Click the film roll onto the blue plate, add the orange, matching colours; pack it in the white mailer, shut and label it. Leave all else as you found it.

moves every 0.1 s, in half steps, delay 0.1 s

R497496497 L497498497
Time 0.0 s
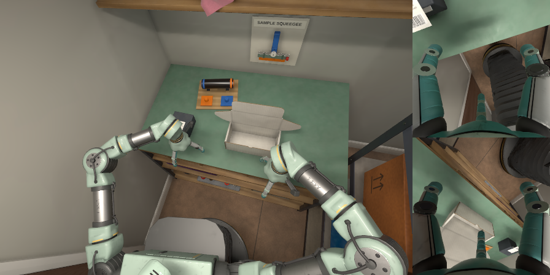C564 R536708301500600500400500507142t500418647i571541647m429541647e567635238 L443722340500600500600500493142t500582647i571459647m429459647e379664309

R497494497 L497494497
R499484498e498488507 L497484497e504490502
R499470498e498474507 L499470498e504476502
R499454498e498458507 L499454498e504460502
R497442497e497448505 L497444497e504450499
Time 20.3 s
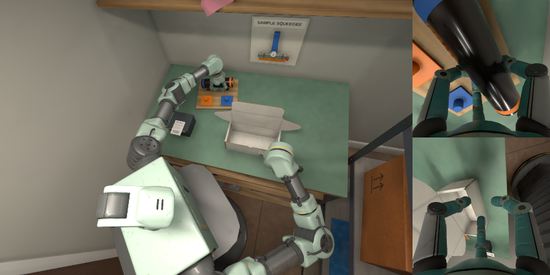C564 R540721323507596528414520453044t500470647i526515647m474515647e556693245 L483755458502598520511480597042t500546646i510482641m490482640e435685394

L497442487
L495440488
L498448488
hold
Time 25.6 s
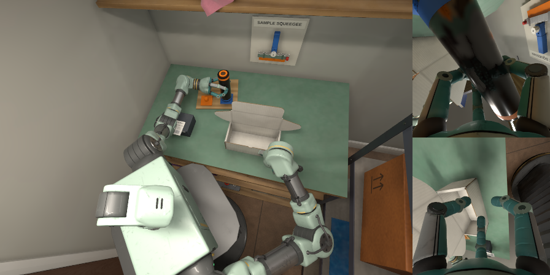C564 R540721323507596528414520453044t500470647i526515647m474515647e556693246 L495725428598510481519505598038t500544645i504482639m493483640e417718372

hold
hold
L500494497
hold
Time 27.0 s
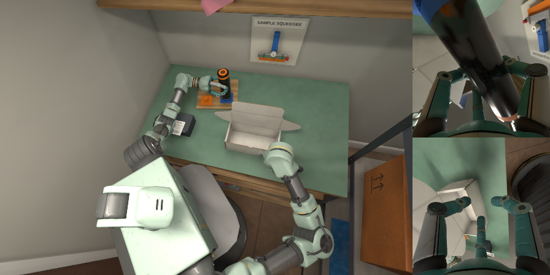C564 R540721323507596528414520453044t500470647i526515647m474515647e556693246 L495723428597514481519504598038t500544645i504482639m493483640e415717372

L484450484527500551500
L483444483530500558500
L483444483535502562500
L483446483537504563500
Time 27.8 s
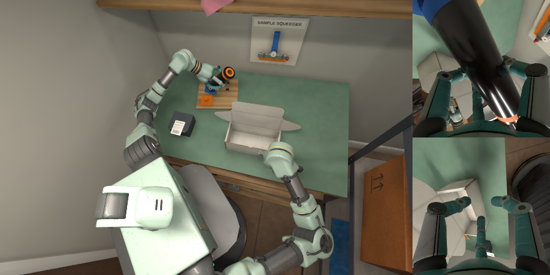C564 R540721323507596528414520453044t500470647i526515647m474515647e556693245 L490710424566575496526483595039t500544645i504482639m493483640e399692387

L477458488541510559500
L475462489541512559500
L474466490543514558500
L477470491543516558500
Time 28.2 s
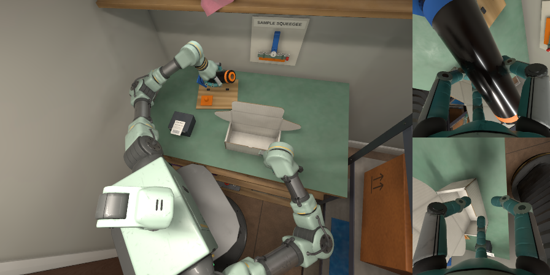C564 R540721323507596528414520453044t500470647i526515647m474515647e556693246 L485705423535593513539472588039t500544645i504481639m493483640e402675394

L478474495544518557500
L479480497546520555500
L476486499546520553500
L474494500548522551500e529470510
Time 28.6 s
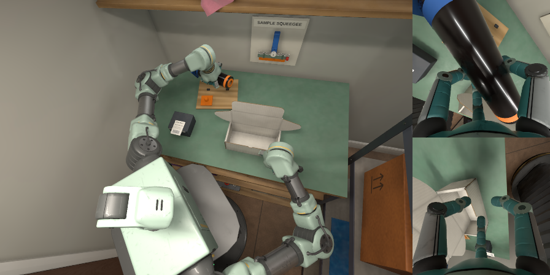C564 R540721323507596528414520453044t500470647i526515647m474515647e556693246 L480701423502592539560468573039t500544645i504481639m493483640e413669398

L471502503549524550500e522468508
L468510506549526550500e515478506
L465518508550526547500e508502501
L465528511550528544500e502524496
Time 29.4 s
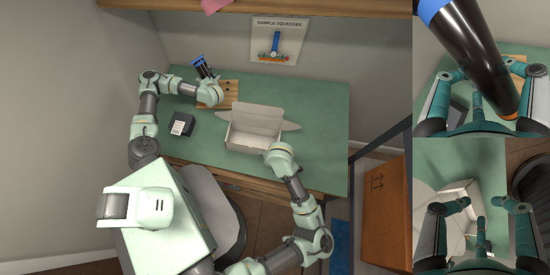C564 R540721323507596528414520453044t500470647i526515647m474515647e556693246 L469708429481549585592478533038t500544645i504482639m493483640e413670398

L463562528557528531500
L465566529559528527500
L469564528556526524500
L474558525549522519500
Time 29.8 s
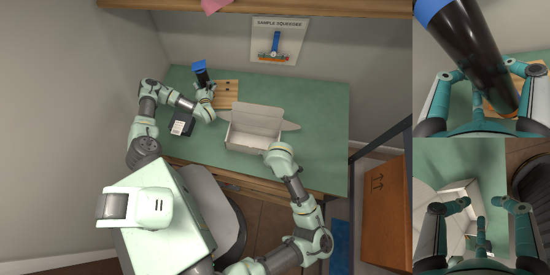C564 R540721323507596528414520453044t500470647i526515647m474515647e556693246 L463719435490515598599490512038t500544645i504482638m493483640e409678395

L481544521537516513500e521530493
L486530514528512508500
L491514508
hold
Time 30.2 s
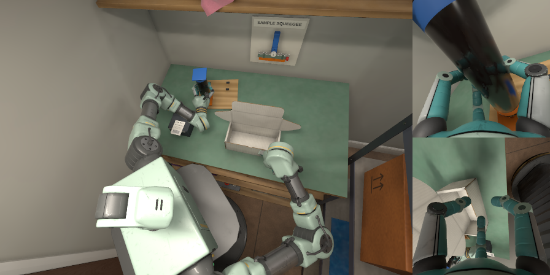C564 R540721323507596528414520453044t500470647i526515647m474515647e556693246 L459728439501489599600499499038t500544645i504482638m493483640e411684393

hold
L499494496500500500500
hold
hold
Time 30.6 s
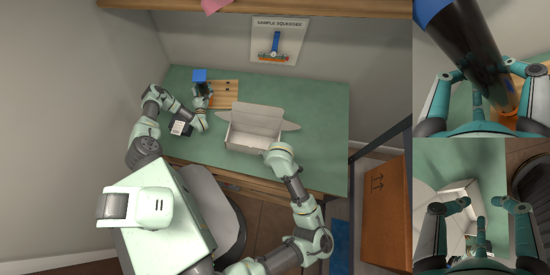C564 R540721323507596528414520453044t500470647i526515647m474515647e556693246 L459729440502486599600500498038t500544645i504482638m493483640e411685393

hold
hold
L500494497493500501500
L502496496486502502500
L501500494481502503500
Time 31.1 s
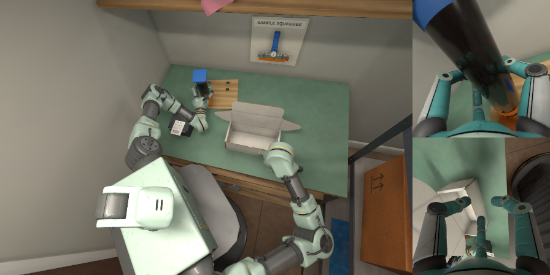C564 R540721323507596528414520453044t500470647i526515647m474515647e556693246 L459730440502487599600500498038t500544645i504482638m493483640e411685393

L501504494483502501500
L499512496
L500520497
L499528498
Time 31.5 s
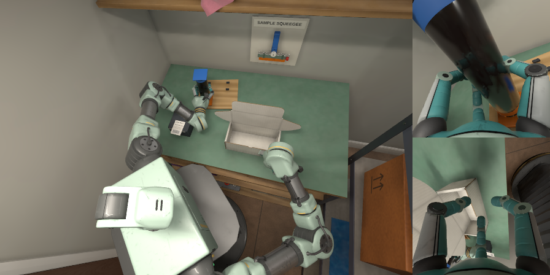C564 R540721323507596528414520453044t500470647i526515647m474515647e556693246 L459731440503497600600501497038t500544645i504482638m493483640e410682394

L499534496
L499534496
L499536496
L498542494
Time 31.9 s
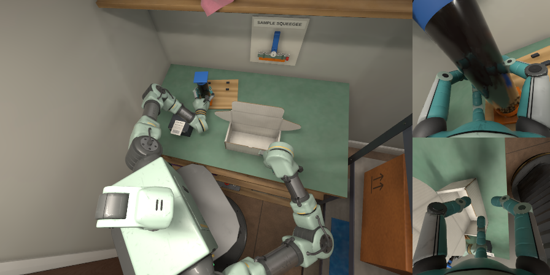C564 R540721323507596528414520453044t500470647i526515647m474515647e556693246 L459737440504496600600501496038t500544645i504482638m493483640e413686393

L498550494
L498550494
L498542494
L496522493
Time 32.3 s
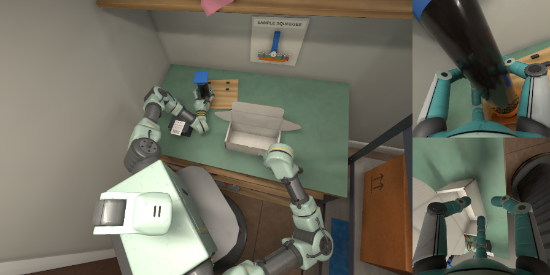C564 R540720322507596528414521453044t500470647i526515647m474515647e555693246 L459739440503493600600498496037t500543645i508482639m497483639e415688392

L496502493
L496478493
L496458493
L496442493
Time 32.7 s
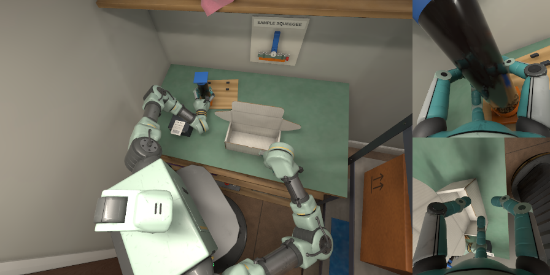C564 R540721323507596528414520453044t500470647i526515647m474515647e555693246 L459738440503497600600499497037t500543645i507483639m497483639e413686393

L498434494
L498452491
L499472493
hold
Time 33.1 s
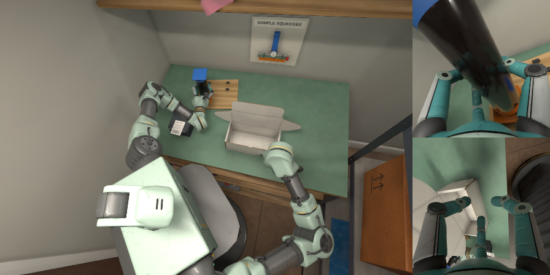C564 R540721323507596528414520453044t500470647i526515647m474515647e556693246 L459730440504497600600501496037t500543645i506483639m495483640e409681394

hold
hold
hold
L499494496
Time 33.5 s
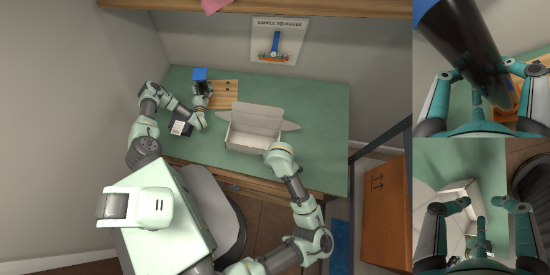C564 R540721323507596528414520453044t500470647i526515647m474515647e556693246 L459729440503497600600501497037t500543645i505483638m495483640e409681394

L502486493494500499500
L508470491486502499500
L517448486476502499500
L523426481463502499500
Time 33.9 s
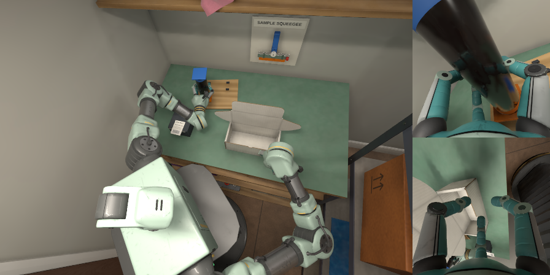C564 R540721323507596528414520453044t500470647i526515647m474515647e556693246 L460728439504500600600501496037t500543645i505483638m495483640e408679394

L531406469452504498500
L535390458439504496500
L535386442434504492500
L532388429430502491500
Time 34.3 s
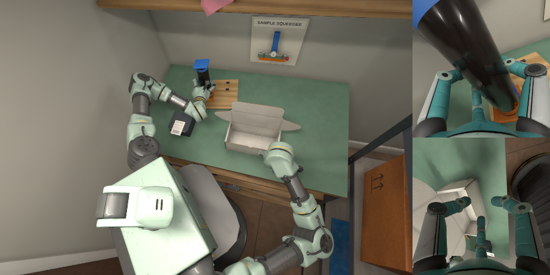C564 R540721323507596528414520453044t500470647i526515647m474515647e556693246 L464715436505526596600499495037t500543645i505483639m495483640e401667396

L529398416431498489500
L526408406432492487500e512452508
Re498502501 L523422396433486485500e529456510
L518434387433478485500
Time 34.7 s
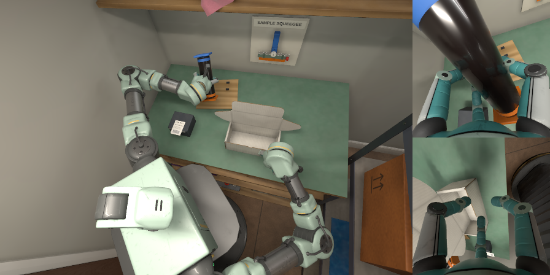C564 R540721323507596528414520453044t500470647i526515647m474515647e556693246 L470699422507563577600491497037t500543645i506482639m495483640e398656396

L516450378434472487500
L515464374439466489500
L516480369443460490500
L519494370448454494500
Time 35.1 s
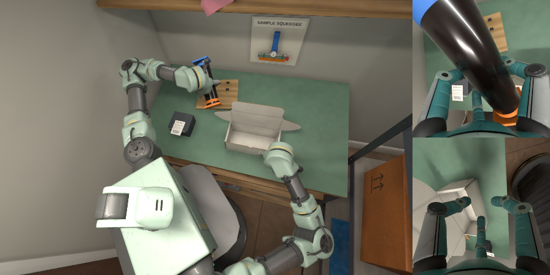C564 R540721323507596528414520453044t500470647i526515647m474515647e556693246 L473691401505587548598485516037t500543645i506482639m495483640e405649398

L523510372454450494500
L530522374459448498500
L538536380463446499500
L549546389467444501500
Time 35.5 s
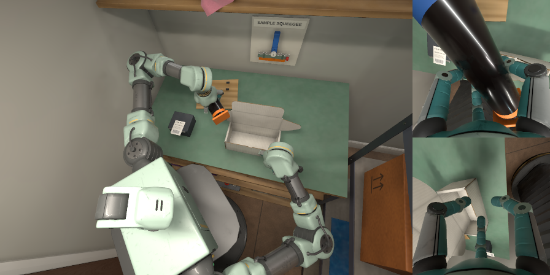C564 R540721323507596528414520453044t500470647i526515647m474515647e556693246 L476693379500598521589490546037t500543645i506482639m495483640e416645400

L560558401473444502500
L572564414478446502500
L583570428483448501500
L592572445487452500500
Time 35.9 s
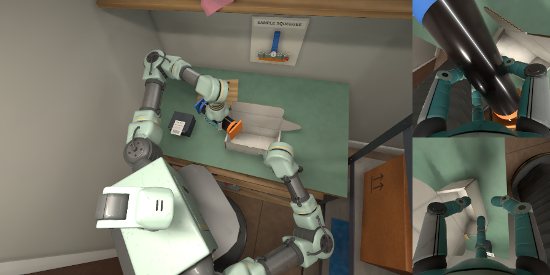C564 R540721323507596528414520453044t500470647i526515647m474515647e556693246 L486703361495600503569502572037t500543645i506483639m495483640e433647400

L600572461492456499500
L606570477494460499500
L609566490497464497500
L609562500499468496500
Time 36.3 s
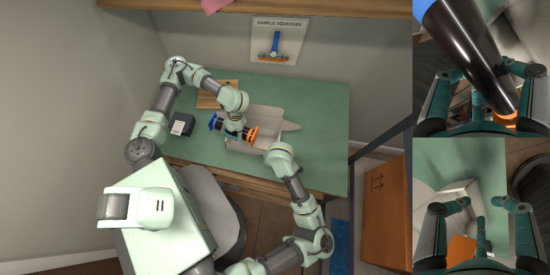C564 R540721323507596528414520453044t500470647i526515647m474515647e556693246 L503716353494600494547508588037t500543645i506483639m495483640e449656397

L597552508501474494500
L579538510501482494500
L552524509502488496500
hold
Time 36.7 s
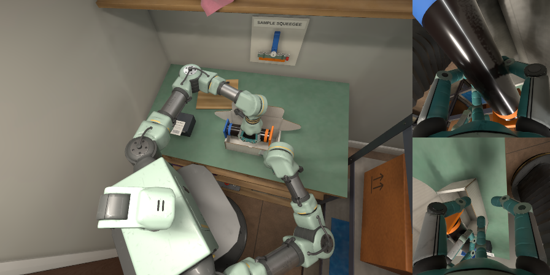C564 R540721323507596528414520453044t500470647i526515647m474515647e556693246 L521727354497600492532509594037t500543645i506483639m495483640e461663393

hold
hold
hold
hold
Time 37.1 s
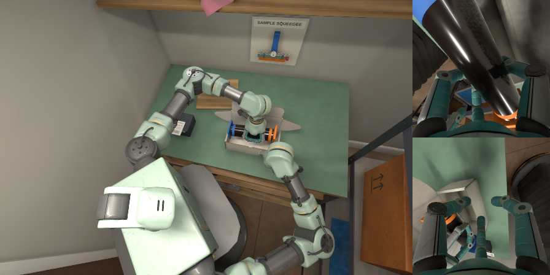C564 R540721323507596528414520453044t500470647i526515647m474515647e556693246 L524729354499600492529508595037t500543645i506483639m495483640e462665392

L500494497503500500500
hold
L502502499506500508500
L503514500507500515500
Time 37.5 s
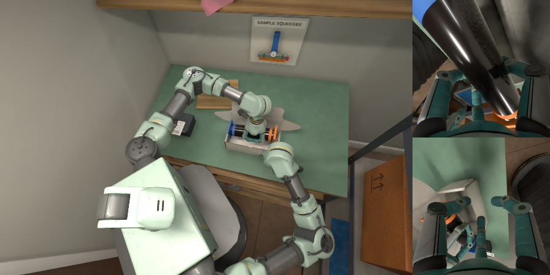C564 R540721323507596528414520453044t500470647i526515647m474515647e556693246 L524729355498600493529507595037t500543645i506483639m495483640e463665391

L504536499508500516500
L504554499507500515500
L500572497
L499580498
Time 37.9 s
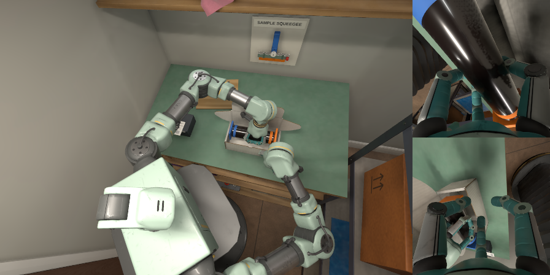C564 R540721323507596528414520453044t500470647i526515647m474515647e556693246 L525737355489599496529507596037t500543645i506483639m495483640e468667389

L496580498
L497570497
L497552497
L500538497
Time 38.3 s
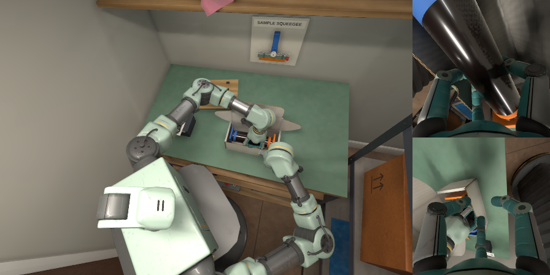C564 R540721323507596528414520453044t500470647i526515647m474515647e556693246 L524751355488599497529507596037t500543645i506483639m495483640e469676386

L500528497
L500522497
L497512497
hold
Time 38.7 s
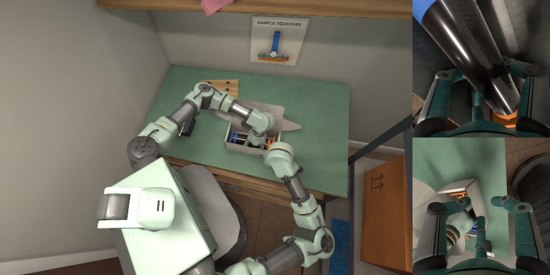C564 R540721323507596528414520453044t500470647i526515647m474515647e556693246 L525757355488599497529506596037t500543645i506483639m495483640e469681384

hold
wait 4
L500494500
hold
hold
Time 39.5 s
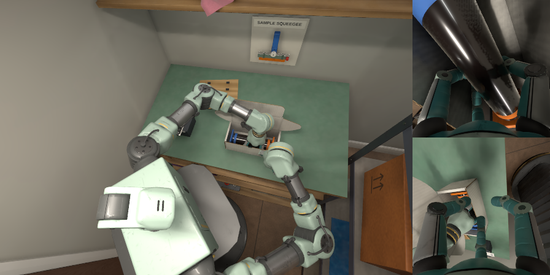C564 R540721323507596528414520453044t500470647i526515647m474515647e556693246 L524758355489599497529506596037t500543645i506483639m495483640e468682384

hold
L500496497i483522483m517521482
Lt500471492i491517492m508516491
Lt500491499i514503504m485503503
Lt500506501i533492508m466491507
Lt500508501i539489507m460489507
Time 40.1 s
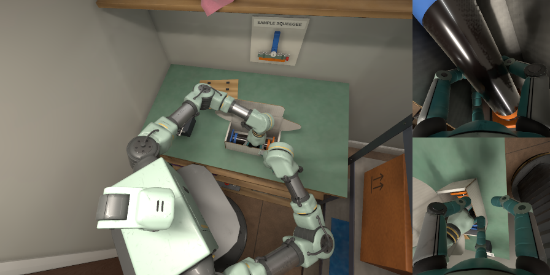C564 R540721323507596528414520453044t500470647i526515647m474515647e556693246 L525758355489599497529506596040t500544646i509481640m491482641e468682384

Lt500509501i538488503m463487503
Lt500508500i527492498m477493499
Lt500506500i519495497m486496498
hold
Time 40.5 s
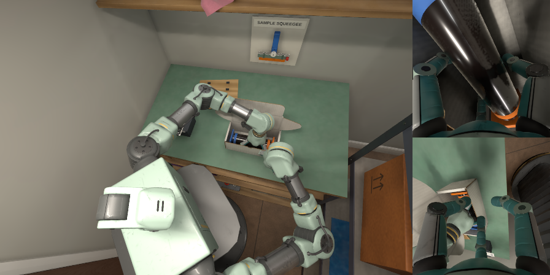C564 R540721323507596528414520453044t500470647i526515647m474515647e556693246 L525758355489599497529506596093t500551647i551473646m452474646e469682384

Lt500493499i490503500m509503500
Lt500478496i468514497m530513496
L497490497t500465491i451523488m546523487
L499486498t500507501i499498501m498497501
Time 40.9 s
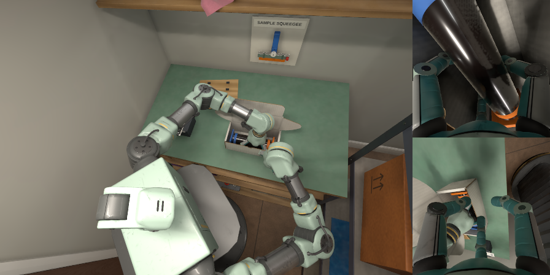C564 R540721323507596528414520453044t500470647i526515647m474515647e556693246 L525758355488599497529506596059t500540645i532480644m471482644e469682384

L499480498t500513502i514494503m483491503
L499476498t500515501i523491503m475489503
L499478498t500507500i514495501
L497482497t500500499i503499500m495498500
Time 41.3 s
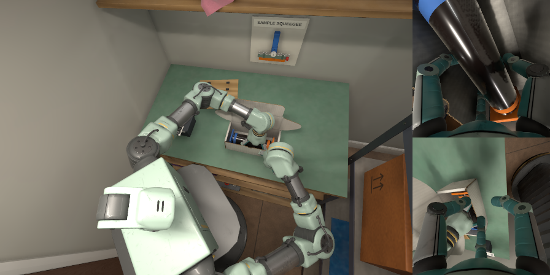C564 R540721323507596528414520453044t500470647i526515647m474515647e556693246 L525755355489599497529506596088t500553647i545474647m456475647e469680385

L499480498i499500500m499498500
L497478497i497500500
L497470497t500499500m501498500
L499460496m502498500
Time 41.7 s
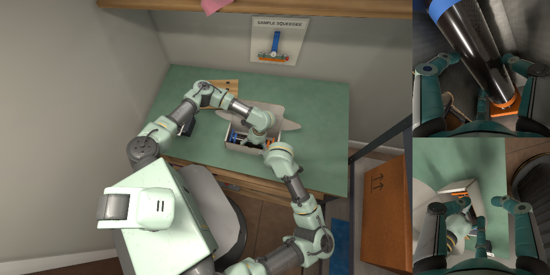C564 R540721323507596528414520453044t500470647i526515647m474515647e556693246 L525753355489599497529506596089t500551646i545474647m453475647e469678385

L499442493
L497430490m502498500
L495422488
L494420484
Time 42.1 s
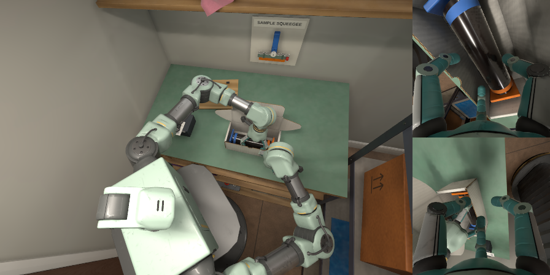C564 R540721323507596528414520453044t500470647i526515647m474515647e556693246 L524743355489599497529506596086t500551646i545474647m455475647e469673387

L495418481m501498499
L493422479
L493430479m500501500
L493442482
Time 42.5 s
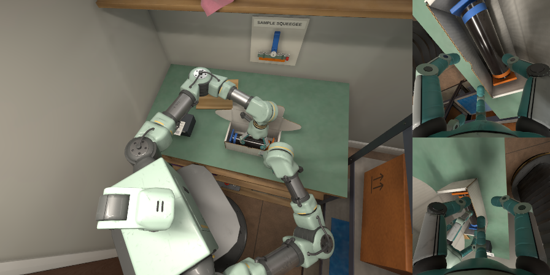C564 R540721323507596528414520453044t500470647i526515647m474515647e556693246 L524729352489599497529506596086t500551646i544474647m456473646e469663388

L495460488
hold
hold
hold
